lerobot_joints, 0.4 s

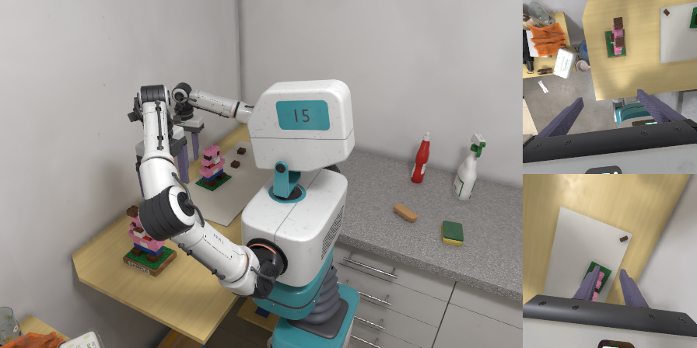R joints 109 24 -93 43 -82 106 -81, 604 -267 185, 0 0 -100, 98 19 0, 47. L joints 161 30 -118 87 148 -109 51, 331 173 379, 0 0 -100, 0 -100 0, 128. Torso joints 342. Base. Camera -286 838 1004, 39 -74 -55, -89 -46 0
{"right_j1.pos": 108.8, "right_j2.pos": 23.6, "right_j3.pos": -92.9, "right_j4.pos": 42.9, "right_j5.pos": -81.5, "right_j6.pos": 105.8, "right_j7.pos": -80.9, "right_grip.pos": 37, "left_j1.pos": 161.4, "left_j2.pos": 30.4, "left_j3.pos": -117.5, "left_j4.pos": 86.8, "left_j5.pos": 147.8, "left_j6.pos": -108.8, "left_j7.pos": 51.1, "left_grip.pos": 100, "t1.pos": 341.9, "forward.pos": 0.0, "left.pos": 0.0, "turn_left.pos": 0.0}

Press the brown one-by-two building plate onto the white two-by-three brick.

{"right_j1.pos": 101.0, "right_j2.pos": 14.5, "right_j3.pos": -92.7, "right_j4.pos": 40.6, "right_j5.pos": -83.2, "right_j6.pos": 98.2, "right_j7.pos": -96.8, "right_grip.pos": 37, "left_j1.pos": 161.4, "left_j2.pos": 30.4, "left_j3.pos": -117.5, "left_j4.pos": 86.8, "left_j5.pos": 147.8, "left_j6.pos": -108.7, "left_j7.pos": 51.1, "left_grip.pos": 100, "t1.pos": 341.8, "forward.pos": -0.1, "left.pos": 0.0, "turn_left.pos": 0.0}
